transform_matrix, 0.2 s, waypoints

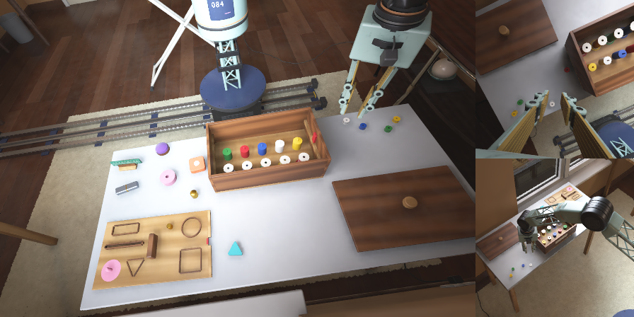R 933 313 870, 0 -1 -100, -55 -84 1, 34. Camera 1353 -27 1363, -54 -2 -84, 13 99 -10
matrix: 0.836 -0.549 -0.001 0.933 -0.549 -0.836 -0.011 0.313 0.005 0.009 -1.000 0.870; gripper: 0.034

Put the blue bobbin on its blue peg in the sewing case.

matrix: 0.848 -0.531 0.001 0.923 -0.531 -0.848 -0.003 0.362 0.002 0.002 -1.000 0.848
